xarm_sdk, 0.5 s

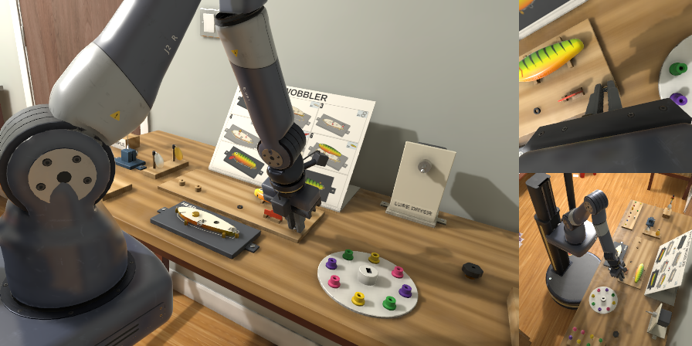R 486 -105 28, 42 0 -91, -1 -100 0, 11. Base. Camera -111 -426 421, 75 54 -38, 61 -79 9
arm.set_servo_cartesian([485.9, -105.0, 28.2, 179.9, -25.0, -0.3])
arm.set_gripper_position(84)
base.move(0.0, 0.0, 0.0)

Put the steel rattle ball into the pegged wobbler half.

arm.set_servo_cartesian([485.9, -105.0, 36.2, 180.0, -25.3, -0.4])
arm.set_gripper_position(62)
